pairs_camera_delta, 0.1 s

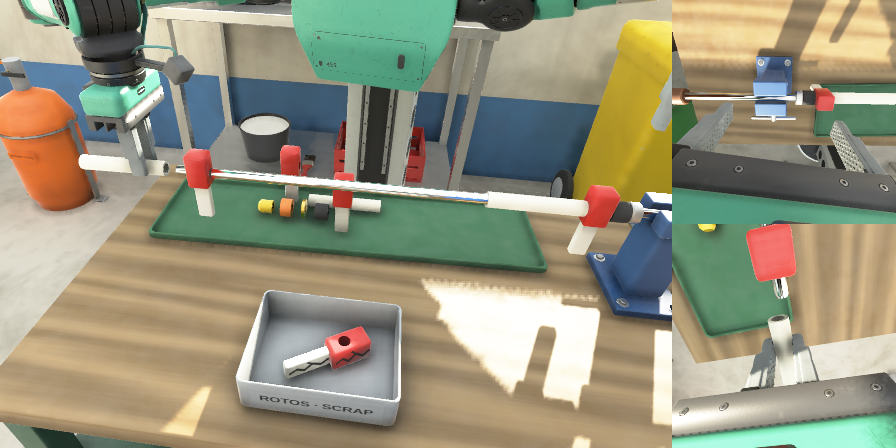R -274 -88 619, -3 79 62, -13 61 -78, 19. L 413 -104 460, -3 78 62, -96 -20 21, 110. Camera 454, 3 -79 -62

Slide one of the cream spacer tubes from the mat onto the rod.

R: position x=+11 y=+5 z=-7 rotation rx=-0.4 ry=-0.2 rz=+0.2 grip=-19 | L: position x=+0 y=+0 z=+0 rotation rx=-0.1 ry=+0.0 rz=+0.0
